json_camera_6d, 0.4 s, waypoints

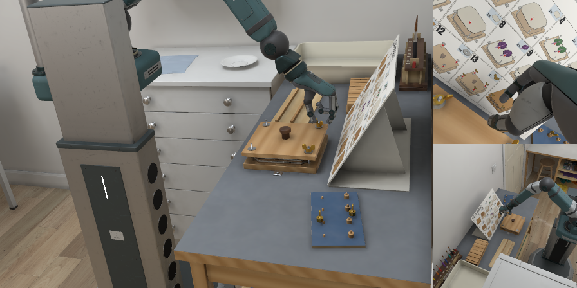R 283 -68 1421, 11 90 42, 92 7 -39, 14, tips 15 26 125, 16 67 125, 6 43 74. Base. Camera 711, -12 -89 -44
{"arm": {"position": [0.283, -0.068, 1.421], "rotation": [0.384, -0.426, 0.819, 0.917, 0.071, -0.393], "gripper": 0.014, "thumb": [0.015, 0.026, 0.125], "index": [0.016, 0.067, 0.125], "middle": [0.006, 0.043, 0.074]}, "base": [0.000, 0.000, 0.000]}

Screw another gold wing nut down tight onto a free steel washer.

{"arm": {"position": [0.283, -0.067, 1.420], "rotation": [0.380, -0.431, 0.818, 0.918, 0.066, -0.392], "gripper": 0.014, "thumb": [0.016, 0.026, 0.125], "index": [0.016, 0.067, 0.125], "middle": [0.006, 0.043, 0.073]}, "base": [-0.100, 0.000, 0.000]}
